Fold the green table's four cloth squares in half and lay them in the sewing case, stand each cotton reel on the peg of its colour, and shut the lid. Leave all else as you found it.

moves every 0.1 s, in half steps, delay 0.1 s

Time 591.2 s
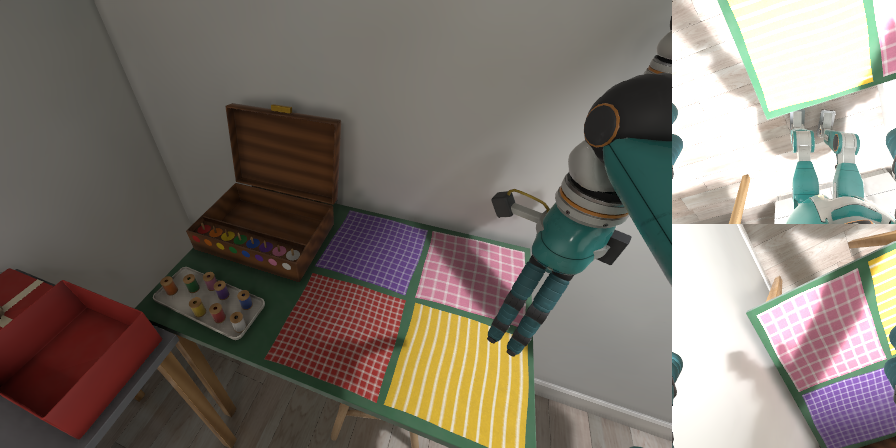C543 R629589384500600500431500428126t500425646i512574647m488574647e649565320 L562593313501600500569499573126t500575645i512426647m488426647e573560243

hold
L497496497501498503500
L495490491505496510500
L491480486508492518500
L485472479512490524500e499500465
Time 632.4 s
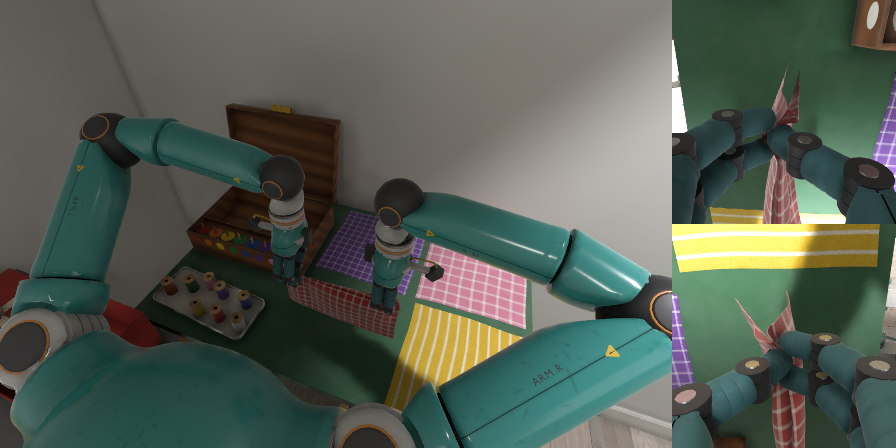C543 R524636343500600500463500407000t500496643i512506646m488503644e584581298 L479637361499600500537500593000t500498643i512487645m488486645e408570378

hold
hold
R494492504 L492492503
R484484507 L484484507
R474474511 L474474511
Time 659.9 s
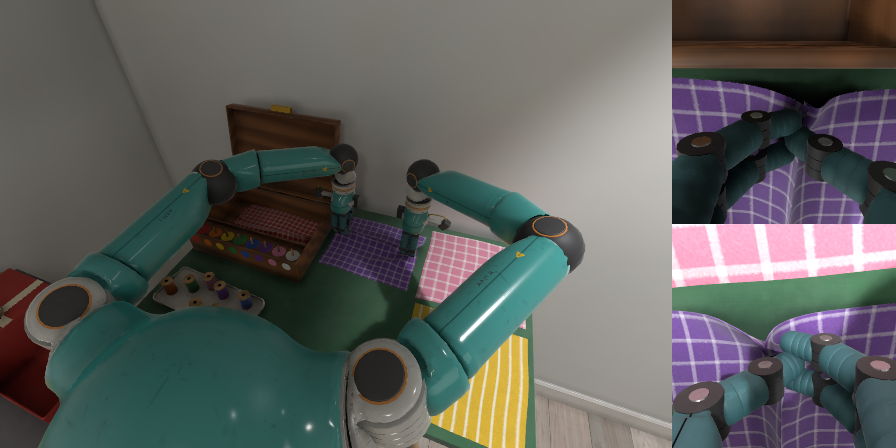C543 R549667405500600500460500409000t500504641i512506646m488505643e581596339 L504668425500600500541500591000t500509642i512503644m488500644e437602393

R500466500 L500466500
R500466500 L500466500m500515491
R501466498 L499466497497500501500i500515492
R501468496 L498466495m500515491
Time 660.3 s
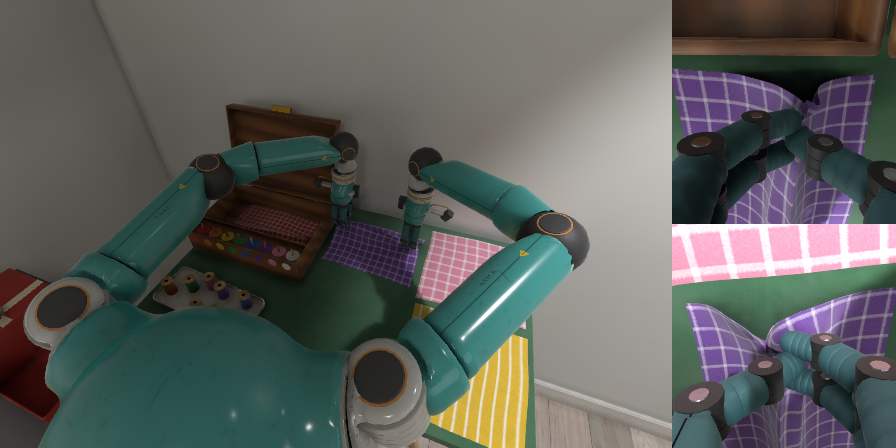C543 R549659405500600500459500409000t500504641i512506646m488505643e581594338 L504660425500600500541500591000t500509642i512503644m488501644e437598392

R500468496 L500466494500498500500t500480489
R498468493 L498466493
R498466493501498498500 L497466490m500516491
R500466494 L497466490i500515491
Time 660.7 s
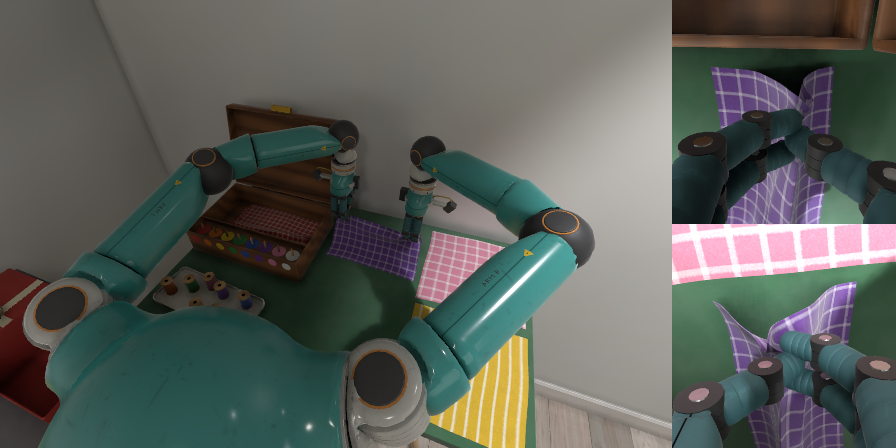C543 R549651403500600500459500409000t500504641i512506646m488506643e581590336 L504651424500600500540500592000t500509643i512503644m488501644e437593391

R500468494 L497468490
R498468493e498482493 L497468490500498500500
R498468493 L497466490
R497468492500498500500 L495466491
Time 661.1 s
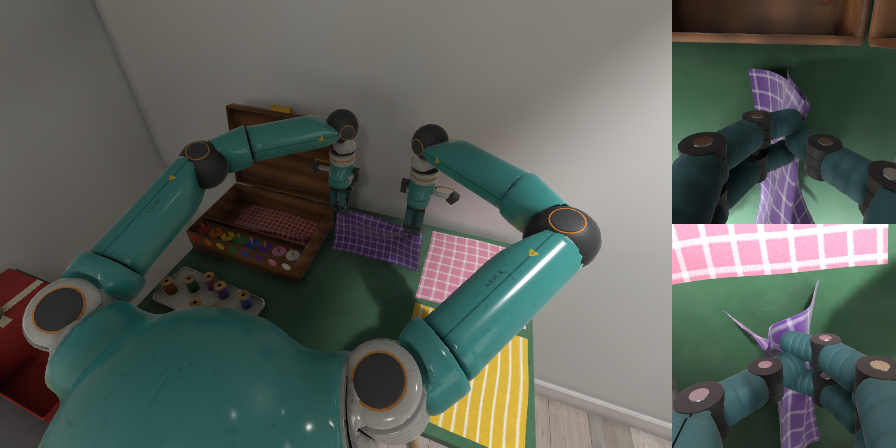C543 R549644402500600500460500409000t500504641i512506646m488506643e581587335 L503644422500600500539500592000t500509643i512503644m488501645e435589391

R495468491 L495468491502500501500
R493468491501498498500 L493468491
R492468493503498499500 L491468490503498499500
R492468493503498499500 L490468492503498499500
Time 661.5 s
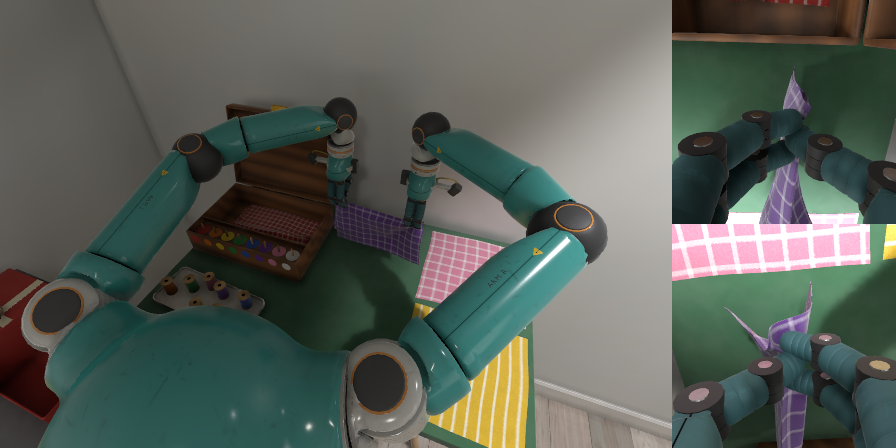C543 R548637400501600501461501408000t500504641i512506646m488506643e581585334 L502637420500600501539499592000t500509643i512503644m488501645e433584390

R492468493503500499500 L492468493503498499500
R492468493503500499500 L490468492503498499500
R494470493503500499500 L490468492
R493476495503498499500 L494474493503500499500
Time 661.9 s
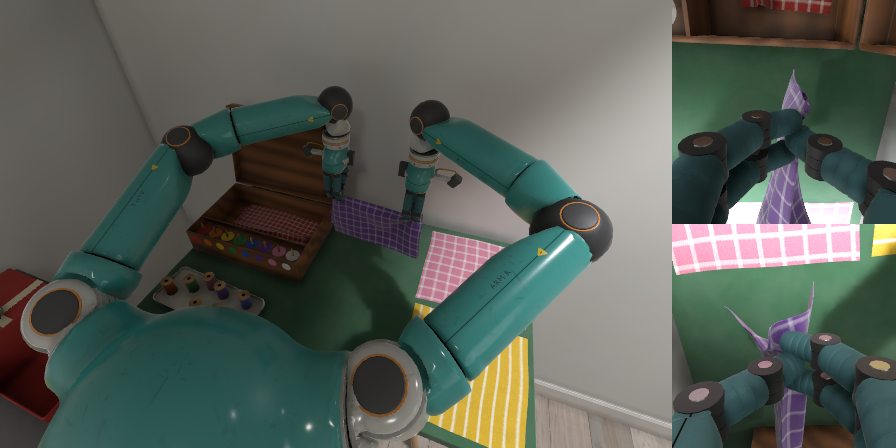C543 R546631399502600503461503408000t500504641i512506646m488506643e580583333 L500631418501600503537497593000t500509643i512503644m488501645e431581390

R495482496m500488494 L495482496
L496490499
R500498500
hold
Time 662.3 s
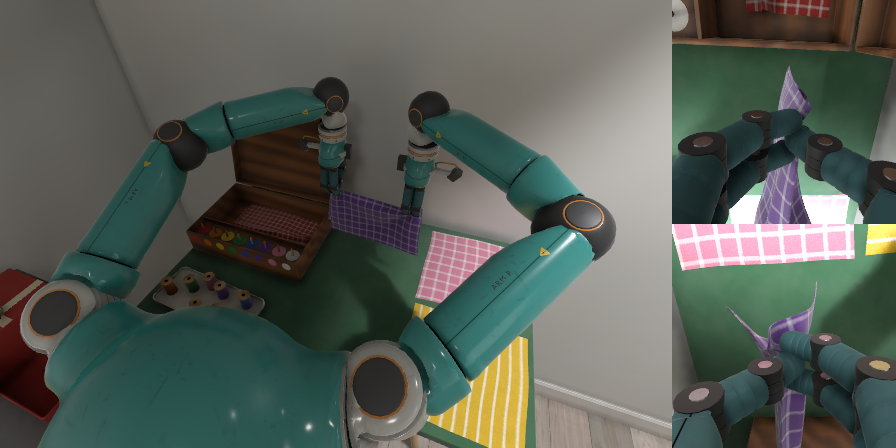C543 R545627398502600504462505408000t500504641i512506646m488505643e580582332 L499626417502600504537496593000t500509643i512503644m488501645e429579390

hold
hold
hold
hold
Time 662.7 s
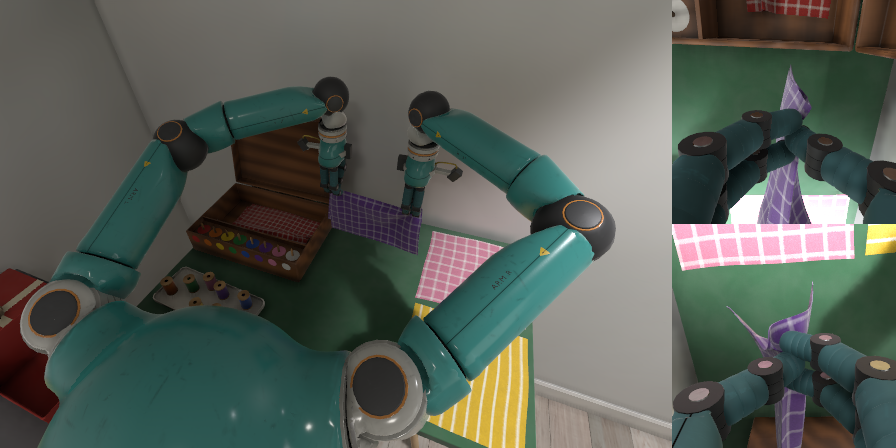C543 R545627398502600504462505408000t500504641i512506646m488505643e580582332 L499626417502600504537496593000t500509643i512503644m488501645e429579390

hold
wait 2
R492494503503500499500 L492494503503500499500
R483486506 L483488506
R470480510503500499500 L470480510503500499500
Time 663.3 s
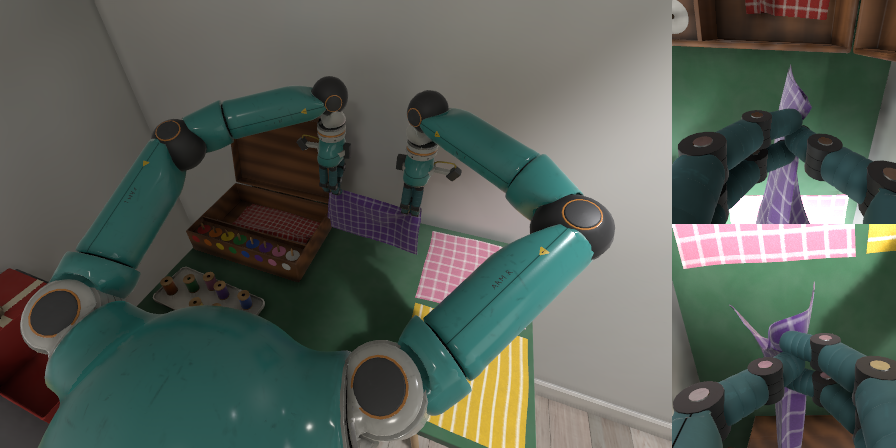C543 R544626399502600505462506408000t500504641i512506646m488505643e580581333 L498626418502600505537494593000t500509643i512503644m488501645e428578390

R464476514 L463476513
R459478516502500501500e474482522 L459478516503500499500
R457484516502500501500 L457486517
R457490517 L455492517
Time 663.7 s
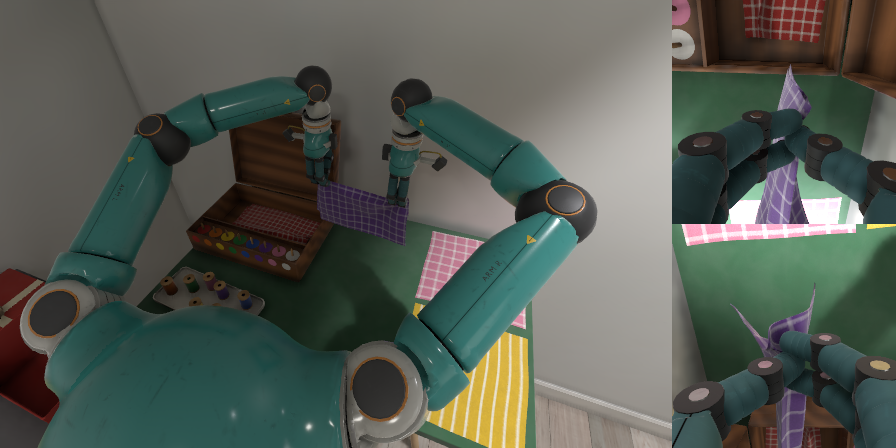C543 R536621402502600506462507408000t500504641i512506646m488505643e576579337 L490621421503600507537493592000t500509643i512503644m488501645e421576391

R455496517 L454498519
R454500519 L454500519
R454500519 L454500519
R454500519 L454498519
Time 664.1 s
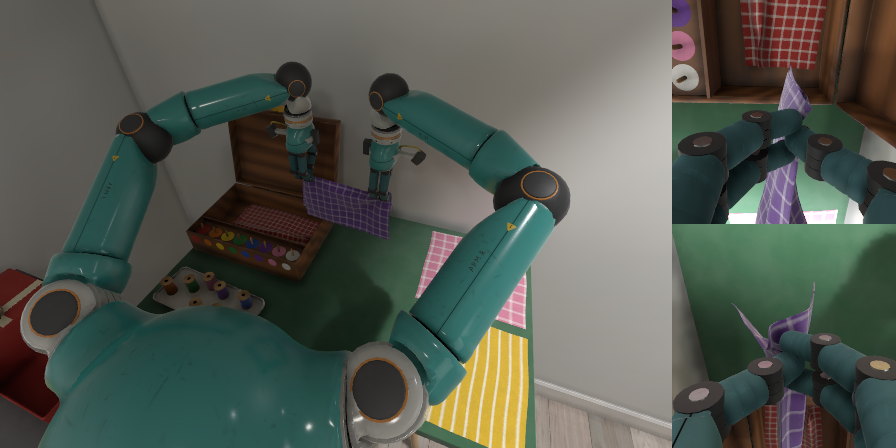C543 R525621406503600506462507408000t500504641i512506646m488505643e568577345 L479621425503600507537492592000t500509643i512503644m488501645e410576393

R454498519 L452498518
R454498519 L452500518e461498500
R453500516 L454500519e463494496
R453500516 L454498519e465496497
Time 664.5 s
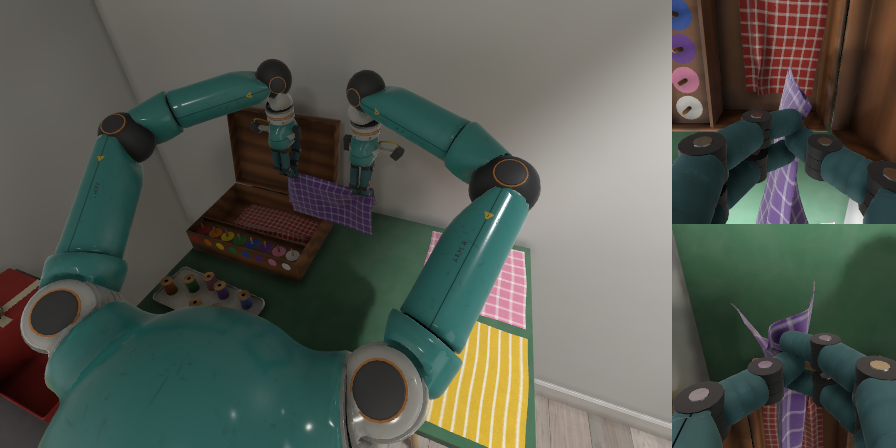C543 R516620410503600506462507408000t500504641i512506646m488505643e562576349 L470621429503600507537493592000t500509643i512503644m488501645e404576393

R454500519 L454498519e464504499
R454500519 L454500519
R454500519 L454500519
R454498519 L452498518
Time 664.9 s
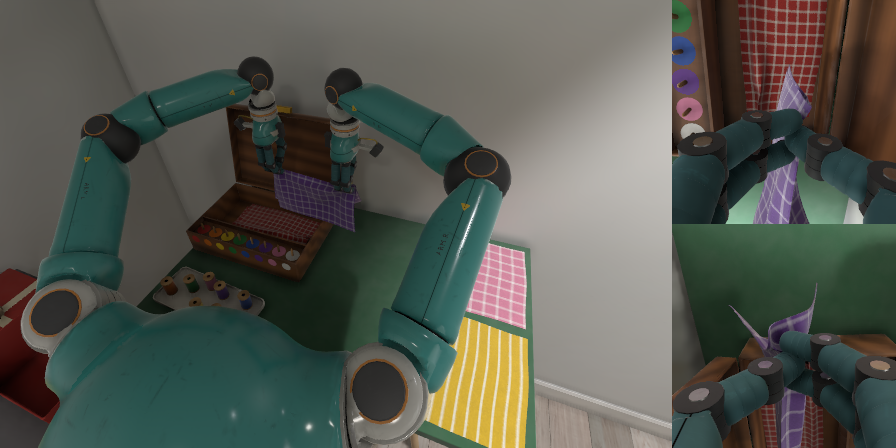C543 R505620415503600506462507408000t500504641i512506646m488505643e552576356 L459620433503600507537492592000t500509643i512503644m488501645e394577393

R455500517 L452500518
R455500517 L454500519
R454500519 L454500519
R454498519e451494515 L452498518
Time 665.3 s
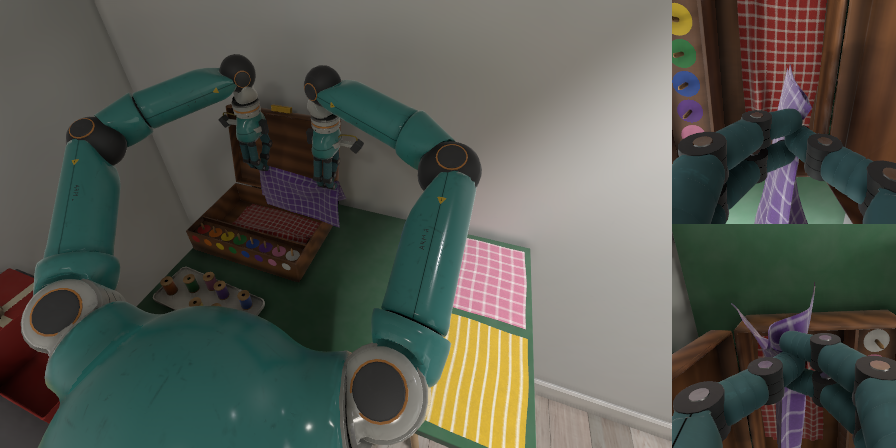C543 R496620418502600506462507408000t500504641i512506646m488505643e545576359 L450620437503600507537493592000t500509643i512503644m488501645e389578392

R454498519 L454498519
R454500519 L454498519
R455502517 L454500519
R452500518 L454500519
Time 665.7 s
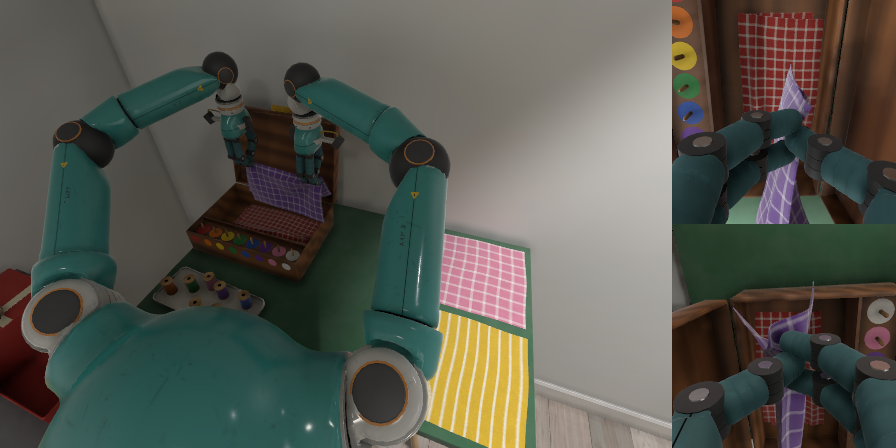C543 R486620422502600506462507408000t500504641i512506646m488505643e534576363 L440620441503600507537492592000t500509643i512503644m488501645e383579391

R452500518 L453500516
R455504517 L455506517
R461512517 L461514517
R478530513503500499500 L478530513
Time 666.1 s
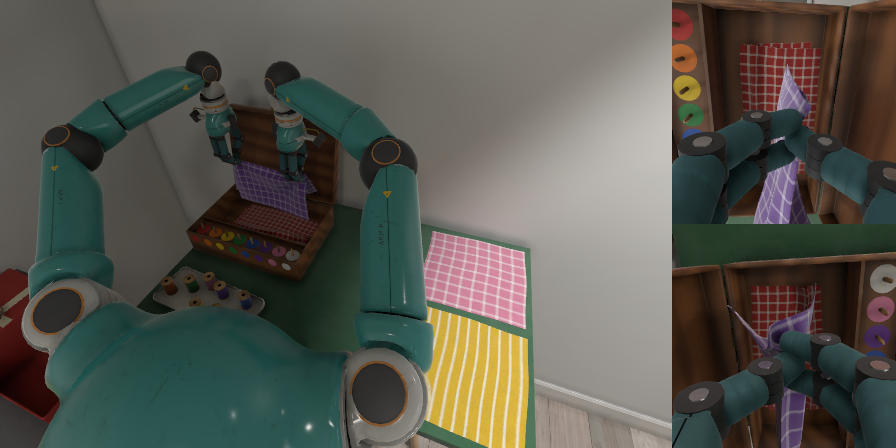C543 R476621426502600506462507408000t500504641i512506646m488505643e522577365 L431621444503600507537492592000t500509643i512503644m488501645e378580390

R494544509 L493542508502500501500e486512499
R502548505503500499500 L502548505503500499500e489514502
R504548506503500499500 L504548506503500499500e490516503
R506540513508500497500 L505540515508500497500e489514500
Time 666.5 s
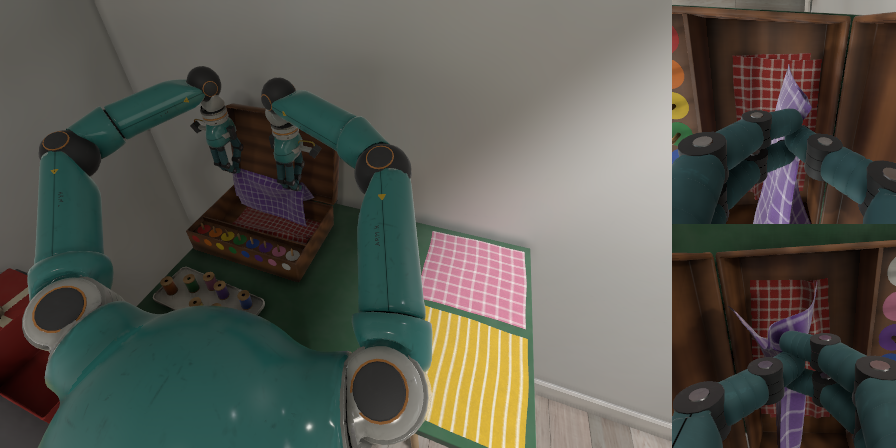C543 R475630428504600508462509408000t500504641i512506646m488505643e520581367 L429630446503600508537491592000t500509643i512503644m488501645e375583390

R509530521515500495500 L508530523515500495500
R511522526517500494500 L511522526518500492500
R512520529518500492500 L512520529518500492500
R513522533520500493500 L513520533520500493500
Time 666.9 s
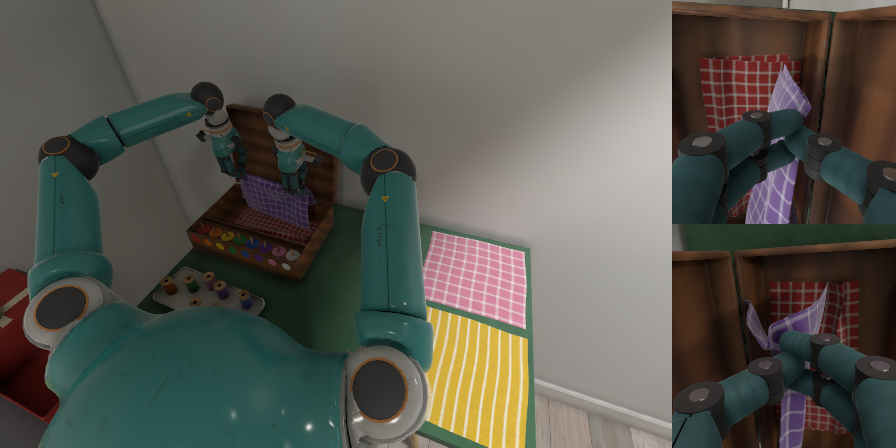C543 R477636433508598518463520409000t500504641i512506646m488505643e523583368 L431636451507598518537480591000t500509643i512503644m488501645e372586390

R511522532519500495500 L513520533520500493500
R511518526515500495500 L509518525516500493500
R508512518512500496500 L506512517511500494500
R505506510 L503504510
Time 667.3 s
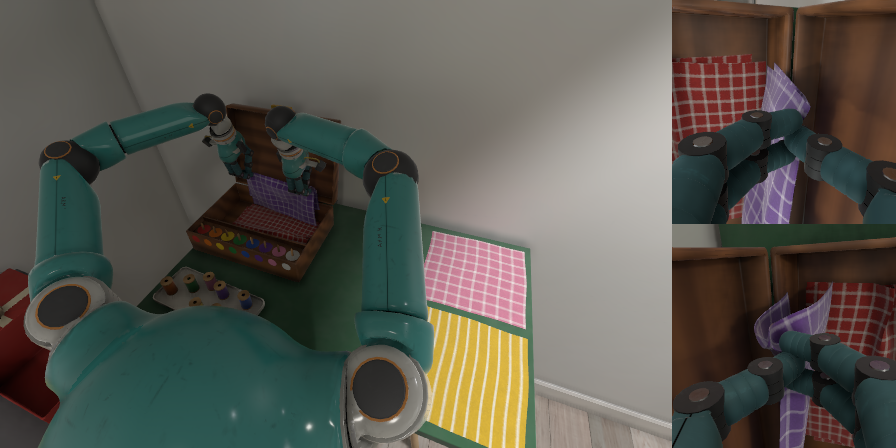C543 R480640439512595530464532412000t500504641i512505646m488505643e524584368 L433640458512595530536467588000t500509643i512503644m488501645e371588391

R501502503503500499500 L501502503
hold
hold
L500500500
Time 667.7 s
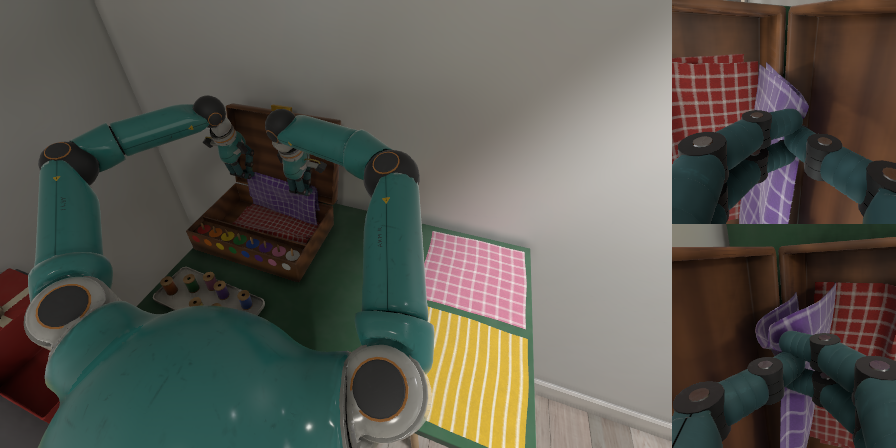C543 R480641440513594532464535413000t500504641i512505646m488505643e524584368 L434641458513594532535466587000t500509643i512503644m488501645e370589391

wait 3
R500504500 L500504500503500499500
R499510497501500498500 L500508500
R500516496503500497500 L498514499503500499500
R498516495 L499518497504500500500
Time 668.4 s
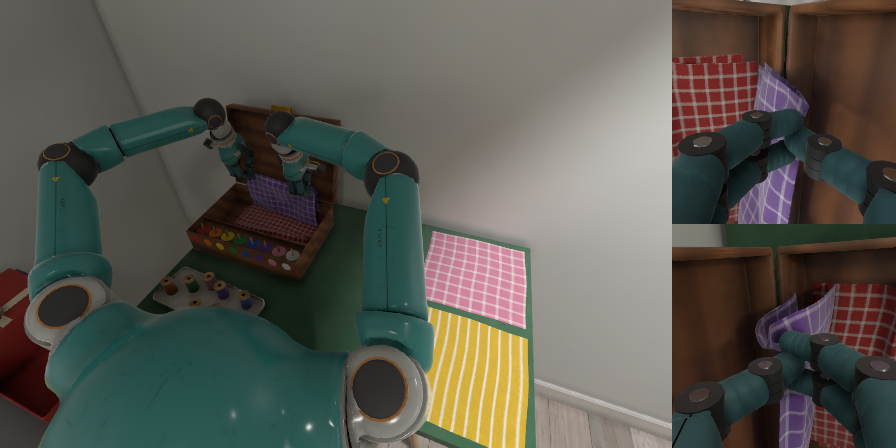C543 R480642440514594533465535413000t500504641i512505646m488505643e524584368 L434642458513593533535464587000t500509643i512503644m488501645e370589390

R497516492504500500500 L498518495505500498500
R495514490 L495516491
R496512488503500499500 L494514487503500499500
R496512488 L495512485
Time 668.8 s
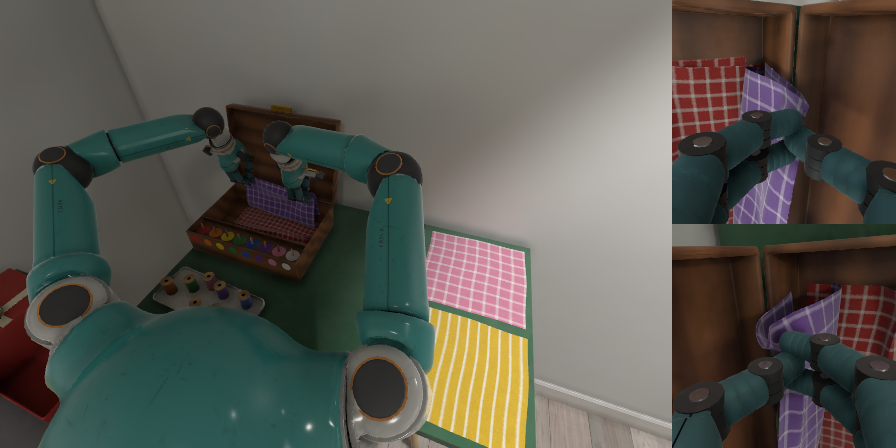C543 R479646438514592535465538414000t500504641i512505646m488505643e526585368 L433646456515592536535461585000t500509643i512503644m488501645e366591389

R495512485503500499500 L494512487
R495512485 L494512487503500499500
R495512485 L495512485
R495512485503500499500 L493512484
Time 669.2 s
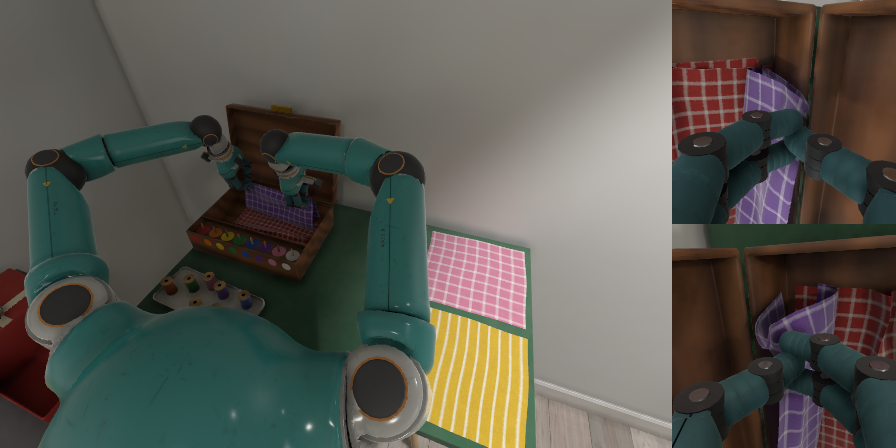C543 R478648435515592536465539415000t500504641i512505646m488505643e527585368 L432648454515592537534460585000t500509643i512503644m488501645e364591388

R495512485 L492514486
R494512487500500500500 L494514487
R494514487497500501500 L494512487
R495514485 L494512487
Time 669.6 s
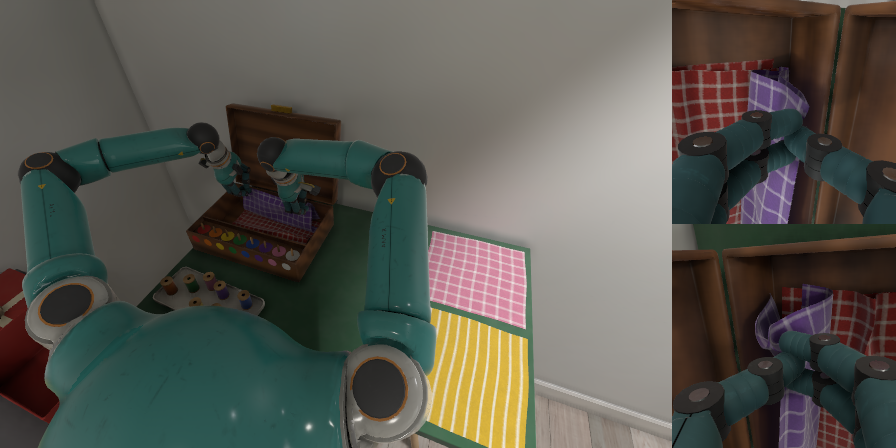C543 R477651432515592537466540415000t500504641i512505646m488505643e528585368 L431651451515592537534460585000t500509643i512503644m488501645e361592387

R495512485497500501500 L494512487498500499500
R495512485 L494512487497500501500
R494512487 L492512486
R496512488498500499500 L492512486497500501500e494492493
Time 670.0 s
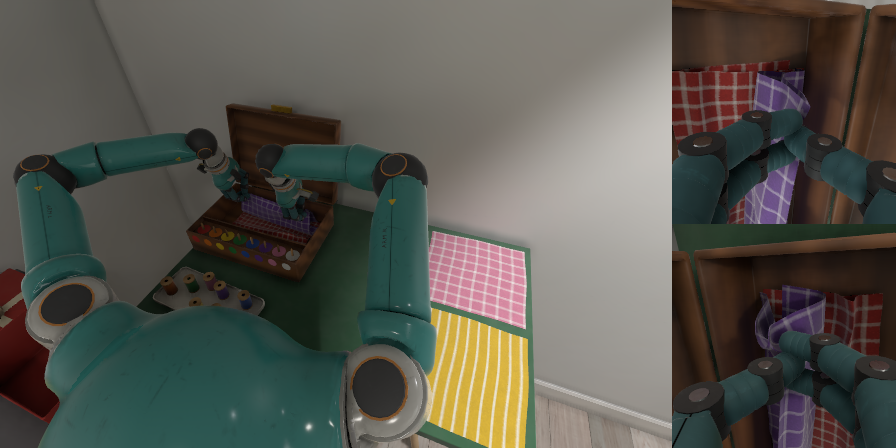C543 R475654429515592536465539415000t500504641i512505646m488505643e528586368 L429654447515592536535461585000t500509643i512503644m488501645e359593385

R495512485497500501500 L494512487e494492493
R495512485497500501500 L494510487497500501500e493500495
R495512485496500500500 L495512485
R495512485495500502500 L495512485495500502500
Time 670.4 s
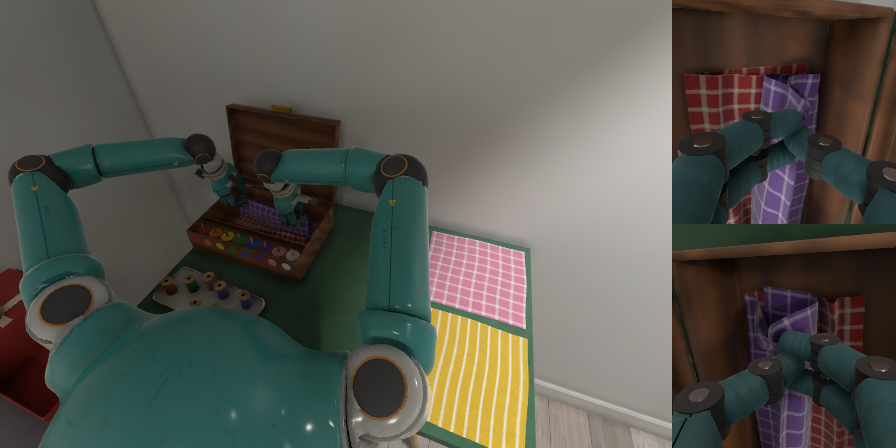C543 R474656426514593534465537414000t500504641i512505646m488505643e528586368 L428656445514593535535463586000t500509643i512503644m488501645e358592384

R495510485495500502500 L492510486495500502500
R495510485495500502500 L492510486495500502500
R493510484495500502500e493498502 L492512486495500502500
R494510487495500502500 L494512487495500502500
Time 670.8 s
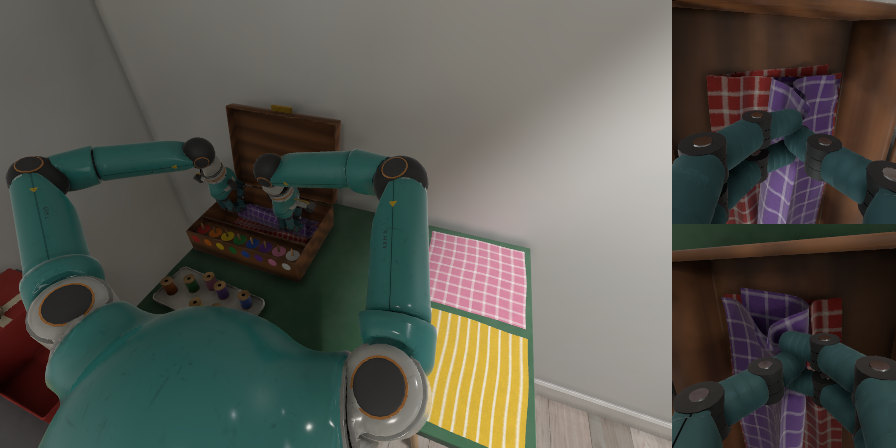C543 R473658423513594531465533413000t500504641i512505646m488505643e529587369 L427658442513594532535466587000t500509643i512503644m488501645e357593384

R495508490 L496508488
R497506490497500501500 L497506492497500501500
L497504497
R501502498
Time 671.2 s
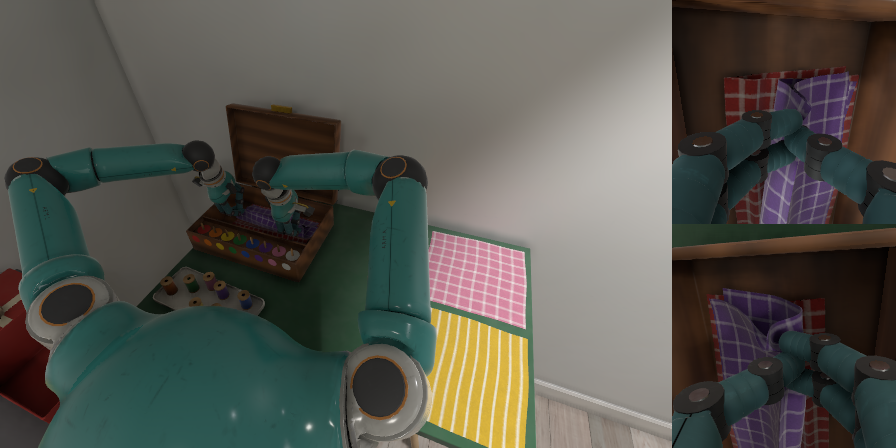C543 R472660420511595529464531412000t500504641i512505646m488505643e528587369 L426660439512595529536469588000t500509643i512503644m488501645e357593384

L500500500
hold
R500498500 L500498500
R500496496498500499500 L498496495498500499500
R497492492496500500500 L495492490496500500500
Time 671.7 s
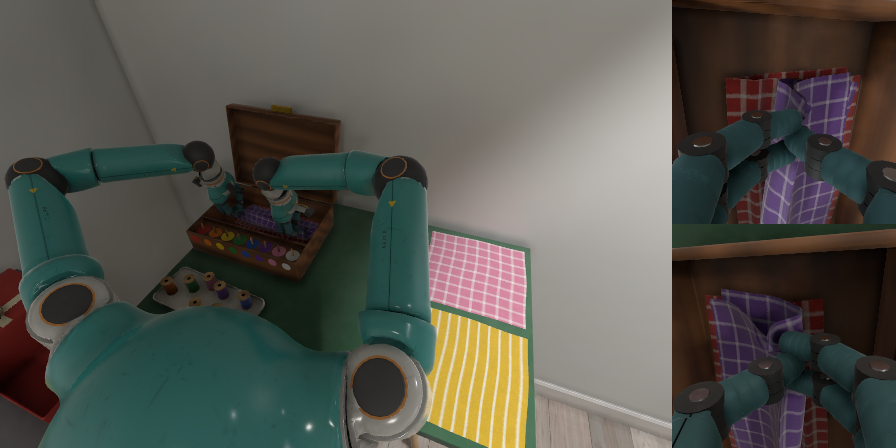C543 R472660420511595529464531412000t500504641i512505646m488505643e529587369 L426660439511595529536469588000t500509643i512503644m488501645e357593384

R495492490495500502500 L495490490495500502500
R495492490 L495492490495500502500
R498492489496500500500 L496492488495500502500
R497492490496502500500 L495492490495500502500
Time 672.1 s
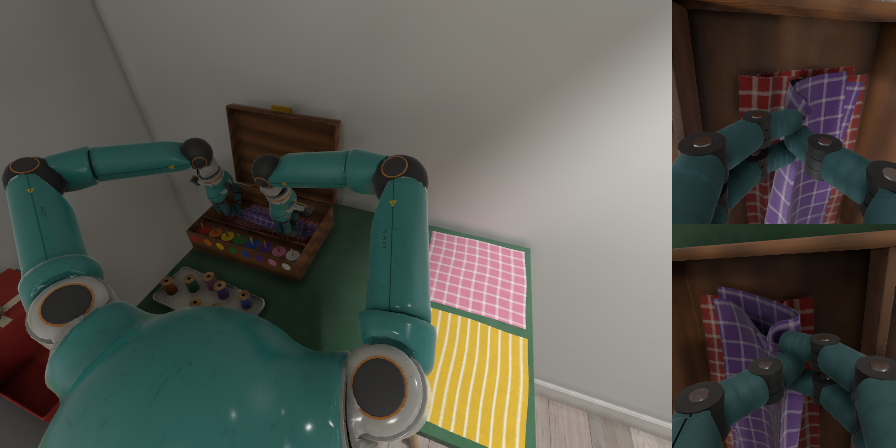C543 R471658418511596526464528411000t500504641i512505646m488505643e529586368 L425658437510596525536473589000t500509643i512503644m488501645e356592383

R498496495497502501500 L498494493
L499498497
R501500498
hold
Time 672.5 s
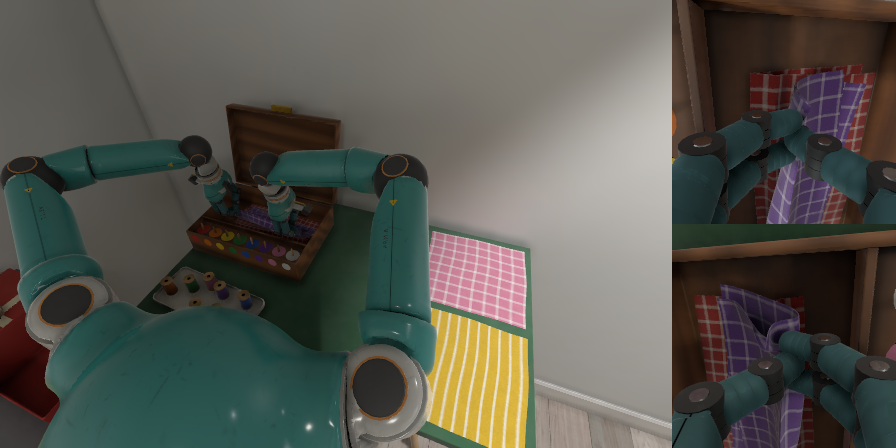C543 R470657417510597524463526411000t500504641i512505646m488505643e529586368 L425657435510597524536474590000t500509643i512503644m488501645e356592383

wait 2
Rt500516489m500489494 Lt500480489m500515491
Rt500507495i500489494m500495497 Lt500487494i500506496m500507495
Rt500489502i500504499m500507501 Lt500502500i500489501m500490500
R500502500500498500500t500481504i500515501m500515503 Lt500512503i500479503m500479502
Rt500473505i500518501m500514503 L499500502t500515503i500476503m500478502
Ri500514502 Li500484502m500484502
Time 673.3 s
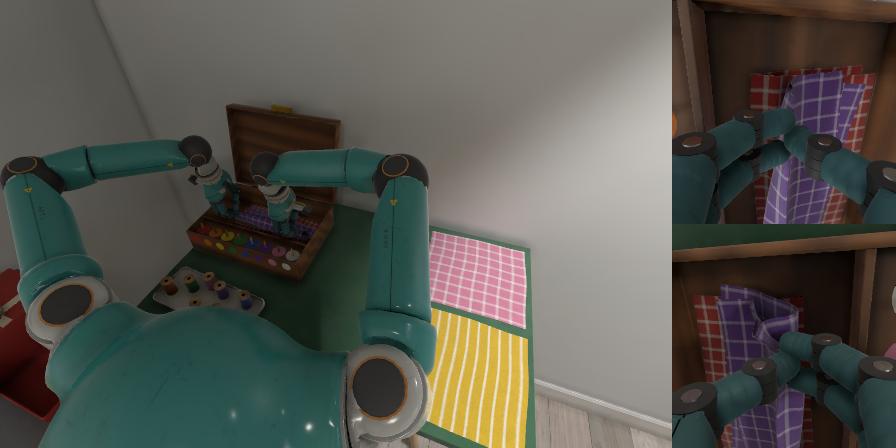C543 R470657417510597524464526411000t500497642i512508645m488510644e529586368 L424657435510597524536474590000t500511643i512495645m488493645e356592383

R501500498t500489502m500507502 Lt500505501m500493501
R500500496t500497500i500506501m500506501
R498492495497500501500i500506501m500506501 L499492497
R496482494495500502500i500507501m500507501 L500480496497500501500
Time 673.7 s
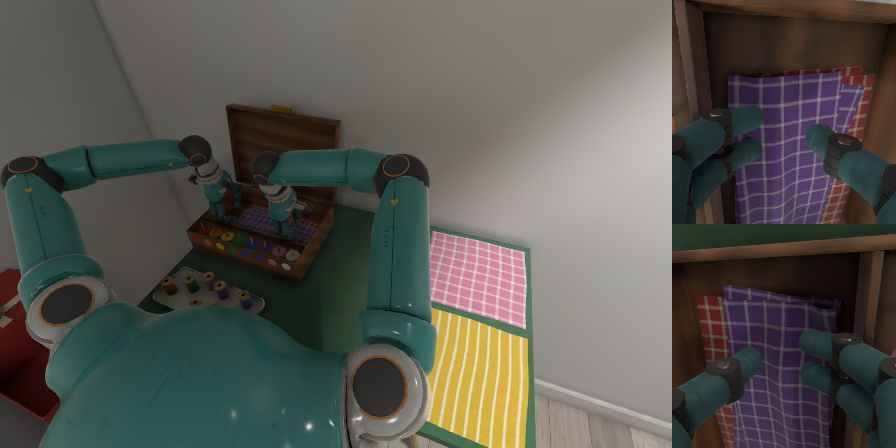C543 R471657417510597524464526411023t500477646i512518646m488518646e529586368 L424657436510597524536474590027t500523646i512479647m488478647e356592383

R498470495495500502500 L499468497495500502500m500501500
R499464497494500504500i500501500m500501500 L499464497492500503500
R499460497492500503500i500498500m500498500 L499462497492500503500
R499460497492500503500 L501460498492500503500
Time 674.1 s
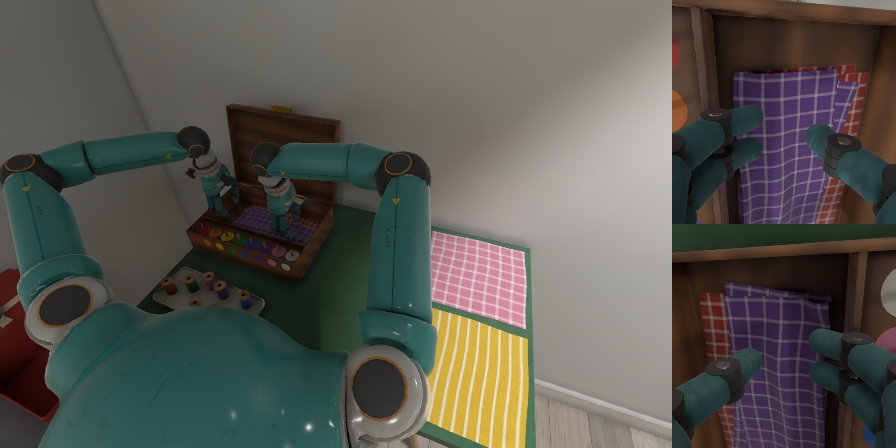C543 R470652416508598520463522410029t500477645i512524647m488524647e529584368 L424652435508598520537478590027t500523646i512479647m488479647e357590383

R499458497492500503500m500498500 L501460498492500503500
R500460500492500503500 L499460497492500503500
R498460499493500502500 L499460497492500503500
R499462497493500502500 L501460498492500503500e514478501
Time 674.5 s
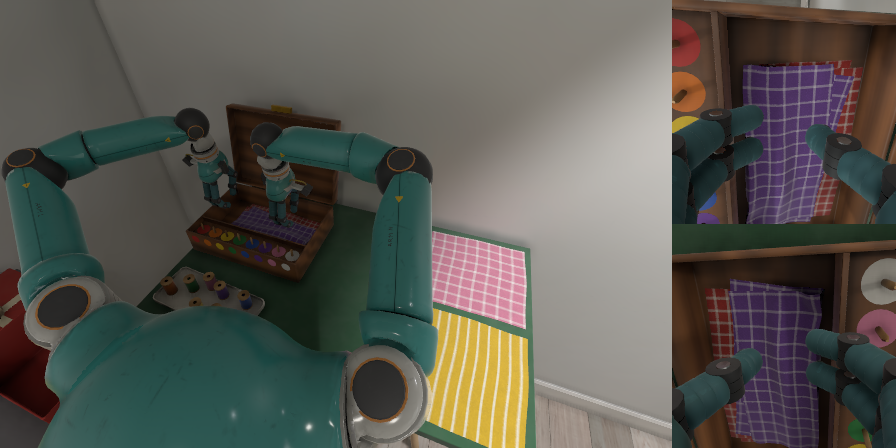C543 R470642416505599514463514408027t500477645i512522647m488522647e529581366 L424642434506599514537485592027t500523646i512479647m488479647e360587384

R499468497495498502500 L500468500495500502500e513480501
R500478500495500502500 L498478499496500500500e506490500
R500488500 L499490497497500501500e504498501
L500496500
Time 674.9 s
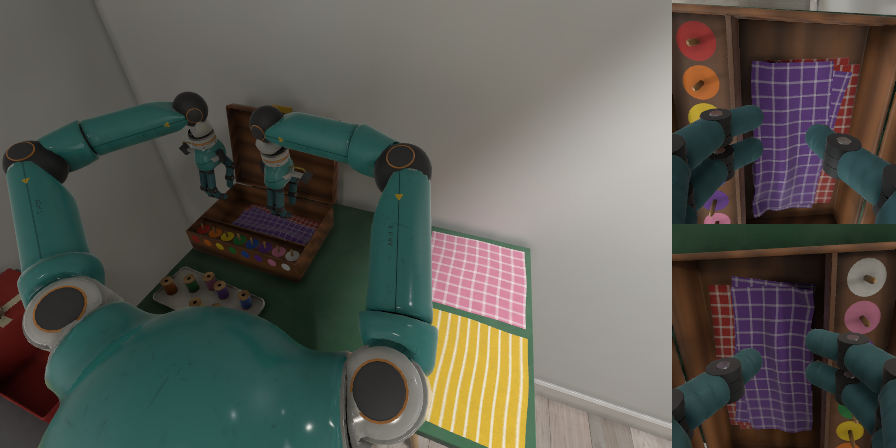C543 R470636415504599510463511408027t500477645i512522647m488522647e528580366 L424636434504599510537489592027t500523646i512479647m488479647e362584384

R500500500
hold
L499502502t500495500i500504500m500505500
L500508504t500494500i500505500
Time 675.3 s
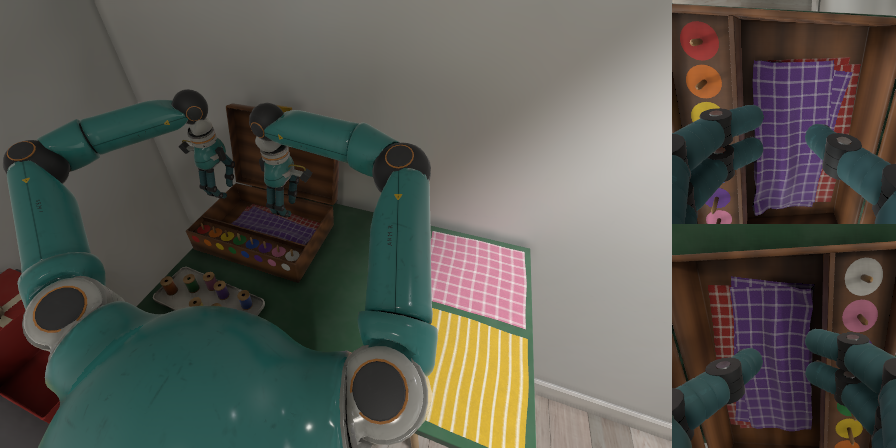C543 R470636415504599509463510408027t500477645i512522647m488521647e528580366 L424636434504599510537489592026t500522646i512479647m488479647e362584384

L503516510t500494500i500505500m500506500
L502524516503500499500t500494500i500505500m500506500
L503532519t500494500i500505500m500506500
L503534520503500499500i500505500m500505500
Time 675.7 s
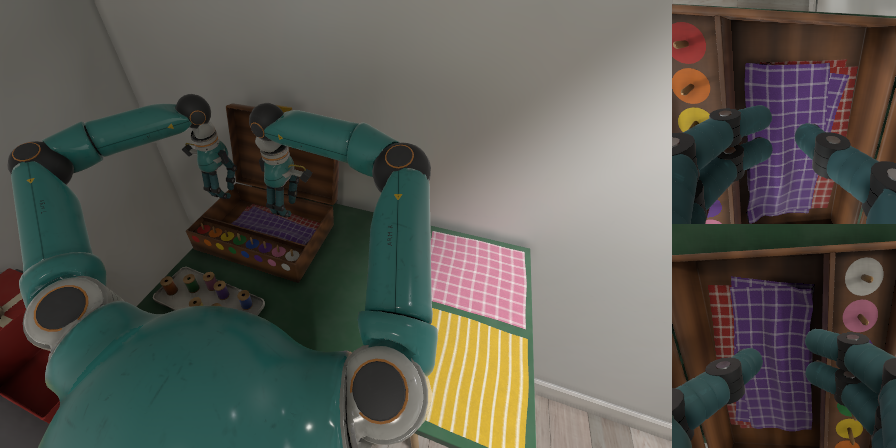C543 R470636415504599509463510408027t500477645i512522647m488521647e528580366 L424641437504599511537488592011t500514646i512486647m488487647e363586385

L505534521503500499500t500497499i500502499m500503499
L505534521503500497500t500493497i500506498m500506498
L505534521503500497500t500499500i500502500m500501500
L505534521504500500500t500501501
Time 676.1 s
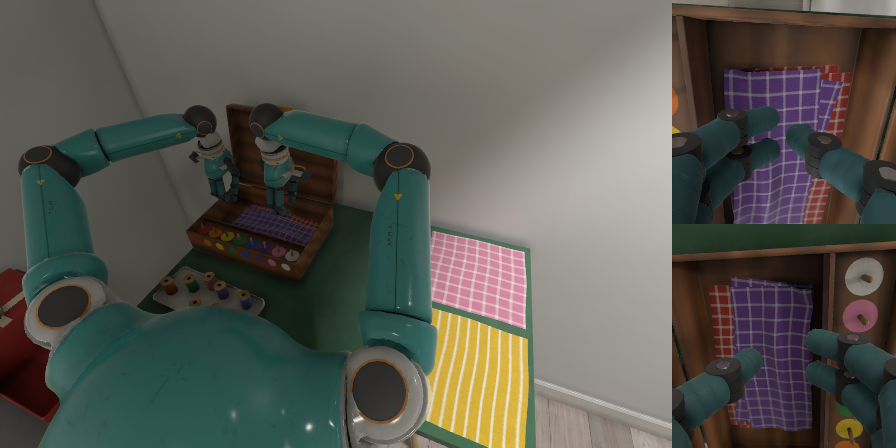C543 R470636415504599509463510408027t500477645i512522647m488521647e528580366 L425647441506599513537486592001t500509644i512490646m488492646e364589387

L505534521504500500500
L503534520
L503534520503500497500
L505536515
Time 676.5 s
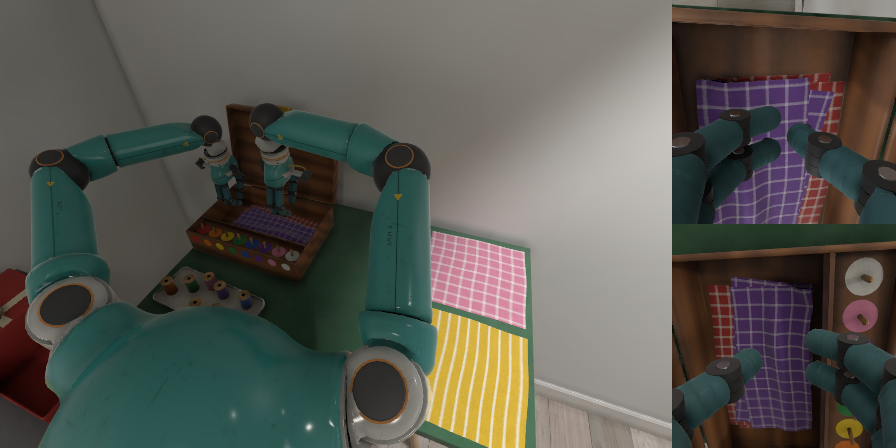C543 R470636415504599509463510408027t500477645i512522647m488521647e528580366 L426655445506599515537484591004t500511646i512490647m488491647e365592389

L503538510504500500500
L503540508504500500500
L502538505503500497500
L502532505
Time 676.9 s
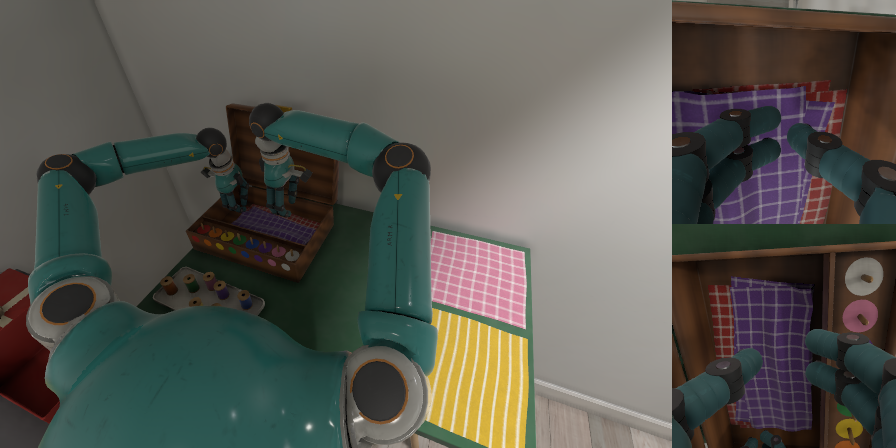C543 R470636415504599509463510408027t500477645i512522647m488521647e528580366 L427663448507598518537481591004t500511646i512490647m488491647e366595390

L500522504503500499500e500500500
L501512503
hold
hold
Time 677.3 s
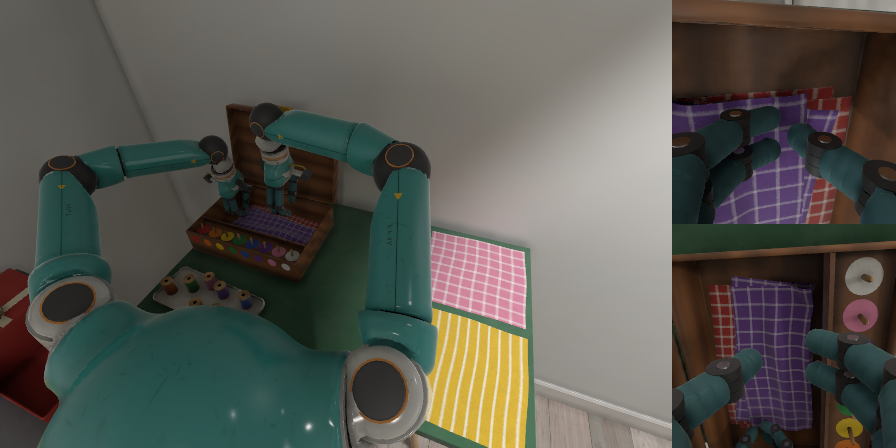C543 R470636415504599510463510408027t500477645i512522647m488521647e528579366 L427667448508598519537479591004t500511646i512490647m488491647e366596390

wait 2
L500500500
L500502500
L500506500
L500508500
L500508500
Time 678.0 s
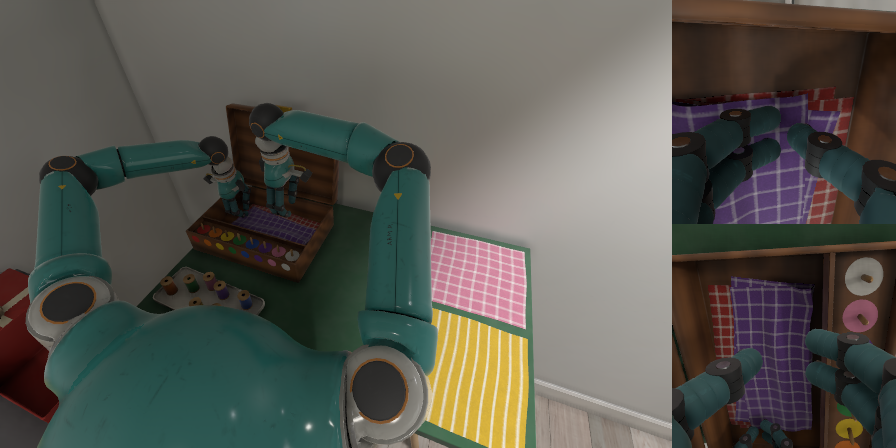C543 R470636415504599509463510408027t500477645i512522647m488521647e528579366 L427667448508598519537479591004t500511646i512490647m488491647e366597390

L500508500
L500508500
L500508500
L500506500
